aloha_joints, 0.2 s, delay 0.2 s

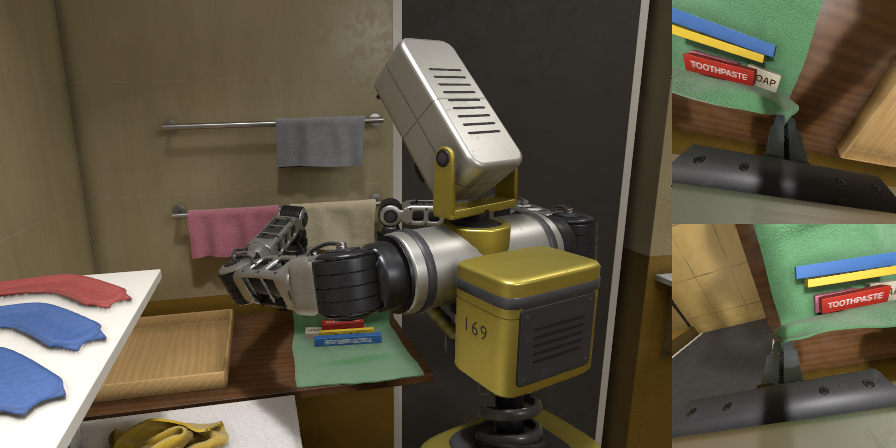R joints 86 29 -86 90 80 -90 76, 502 -118 119, 12 -3 -99, 26 96 0, 2. L joints 75 18 -65 66 65 -95 25, 580 113 118, 13 -4 -99, 28 96 0, 3. Torso joints 412. Base. Camera -528 501 571, 89 -41 -23, -42 -91 -3
[1.315, 0.321, -1.134, 1.156, 1.138, -1.659, 0.445, 0.03, 1.504, 0.515, -1.509, 1.570, 1.396, -1.571, 1.319, 0.02, 0.412, 0.000, 0.000, 0.000]

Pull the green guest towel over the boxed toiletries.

[1.300, 0.365, -1.151, 1.254, 1.195, -1.740, 0.288, 0.00, 1.502, 0.528, -1.521, 1.649, 1.471, -1.584, 1.175, 0.04, 0.411, 0.000, 0.000, 0.000]
